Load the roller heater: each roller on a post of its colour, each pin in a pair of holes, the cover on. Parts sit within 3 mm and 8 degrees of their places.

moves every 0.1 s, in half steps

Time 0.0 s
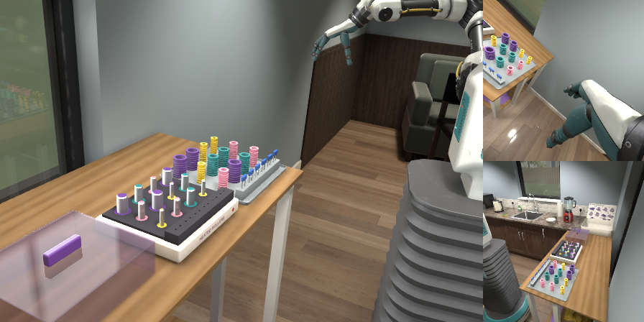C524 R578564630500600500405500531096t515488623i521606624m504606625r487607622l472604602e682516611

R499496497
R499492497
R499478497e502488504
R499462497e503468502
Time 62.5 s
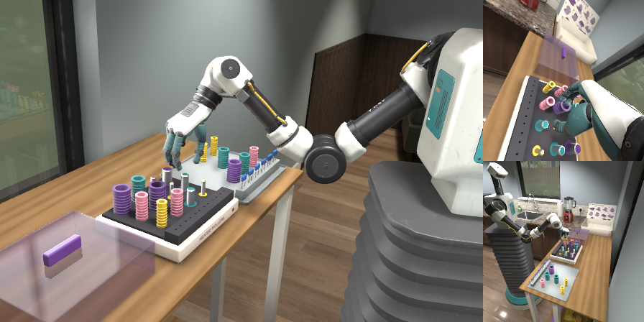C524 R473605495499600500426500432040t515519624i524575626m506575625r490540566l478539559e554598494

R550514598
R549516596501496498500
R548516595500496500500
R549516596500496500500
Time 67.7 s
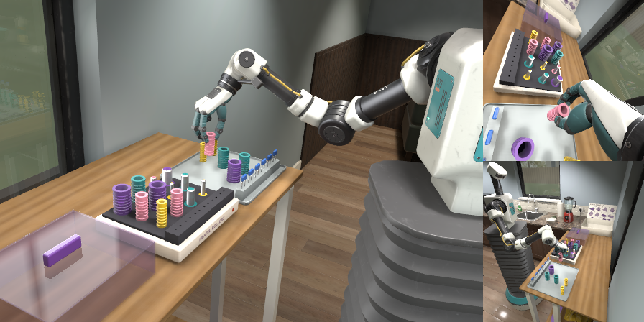C524 R480609545500600500416500445021t515527624i524564626m506564625r490543556l478542551e568590534

R428488414500518500500
R430490415502518501500
R430488415502516501500
R430488415502516501500
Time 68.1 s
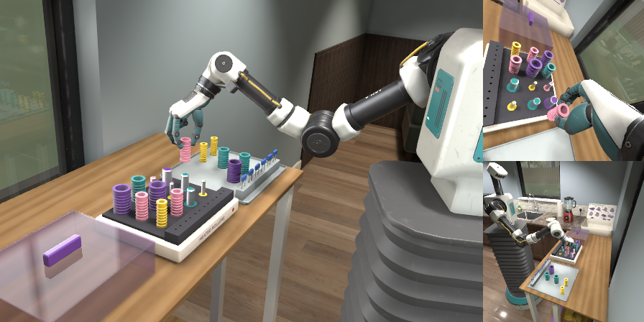C524 R467608530500600500411500455021t515527624i524564626m506564625r490543556l478542551e553591515

R431488418502516501500
R436490424500516500500
R446492434499514502500
R468502457501508503500
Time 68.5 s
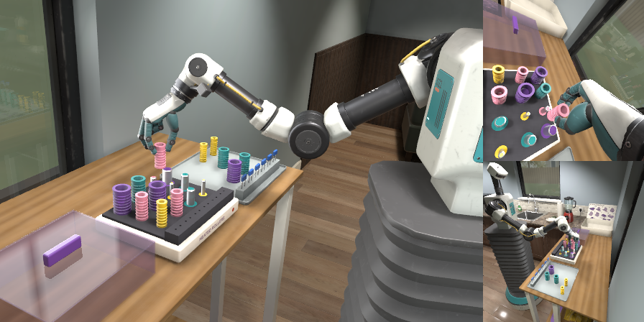C524 R451606512500600499406500466021t515527624i524564626m506564625r490543556l478542551e543585499

R486512480502504501500
R497510493
hold
hold
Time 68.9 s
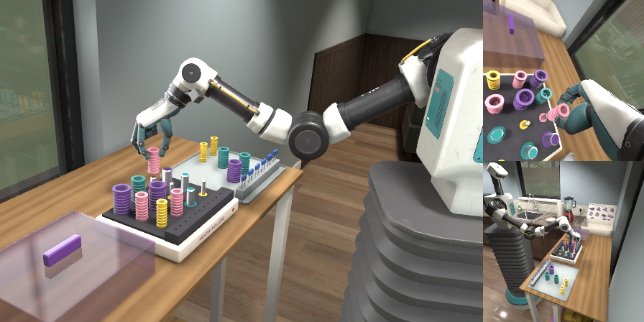C524 R449608510500600500405500468021t515527624i524564626m506564625r490543556l478542551e542585497

hold
R502502497497500501500
R501510498493500500500
R502518501494500499500
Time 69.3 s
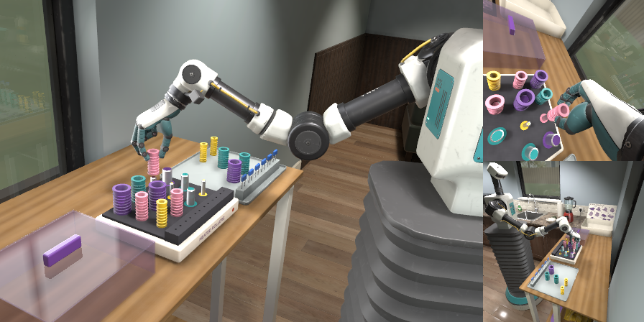C524 R449610510500600498405499468021t515527624i524564626m506564625r490543556l478542551e543585497

R502526501494500499500
R502538497
R502546497
R502540497
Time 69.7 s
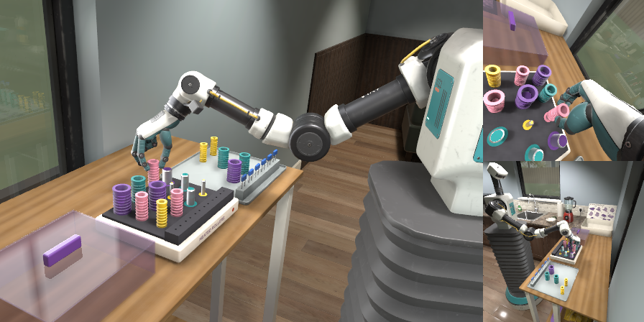C524 R449618510501600495405499468021t515527624i524564626m506564625r490543556l478542551e544587498

R502528497t501509498i499494498m500497499
R502514497t500503500i500498500m500499500
R502504497t500499500i500501500m500501500
Rt500497500i500503500m500503500
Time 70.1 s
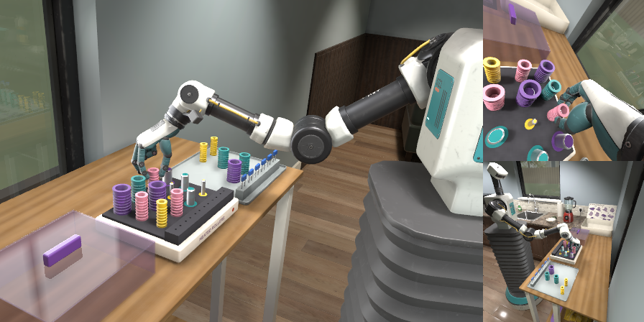C524 R449622510500600495405499468023t515526625i524564626m506565625r490543556l478542551e545588498

Rt500495500i500505500m500505500
Rt500493500i500510500m500508500r500500503l501498502
Rt500496500i500507500m500505500r500499504l500499503
Ri500503499m500503500r500498507l500498506
